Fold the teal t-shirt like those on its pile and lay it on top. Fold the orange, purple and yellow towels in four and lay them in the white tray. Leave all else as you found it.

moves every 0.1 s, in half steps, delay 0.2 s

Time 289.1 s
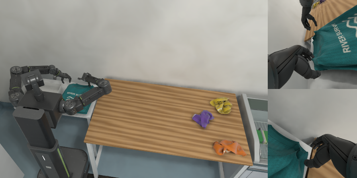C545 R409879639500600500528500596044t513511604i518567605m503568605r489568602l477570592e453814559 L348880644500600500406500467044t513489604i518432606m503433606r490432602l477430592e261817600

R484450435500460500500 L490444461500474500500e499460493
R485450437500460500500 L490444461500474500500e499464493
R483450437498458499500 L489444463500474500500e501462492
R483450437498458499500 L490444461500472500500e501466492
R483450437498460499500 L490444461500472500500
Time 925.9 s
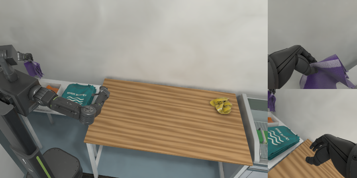C545 R444828558482596520497479598027t512520604i517559605m503559605r490560602l477561592e442770456 L269836670503597524487524404009t509479605i518458606m504456607r490461602l477460592e221766585

hold
hold
hold
hold
hold
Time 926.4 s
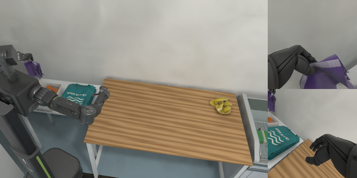C545 R444828558482596520497479598027t512520604i517559605m503559605r490560602l477561592e442770456 L270836669503597524487524404009t509479605i518458606m504456607r490461602l477460592e221766585

hold
hold
hold
hold
hold
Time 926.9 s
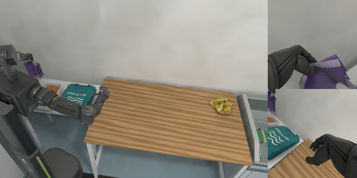C545 R444828558482596520497479598027t512520604i517559605m503559605r490560602l477561592e442770456 L270836669503597524487524404009t509479605i518458606m504456607r490461602l477460592e221766585

hold
hold
hold
hold
hold
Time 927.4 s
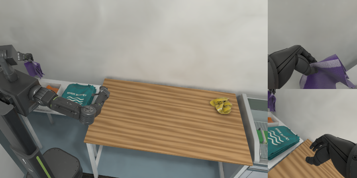C545 R444828558482596520497479598027t512520604i517559605m503559605r490560602l477561592e442770456 L270836669503597524487524404009t509479605i518458606m504456607r490461602l477460592e221766585

hold
hold
hold
hold
hold
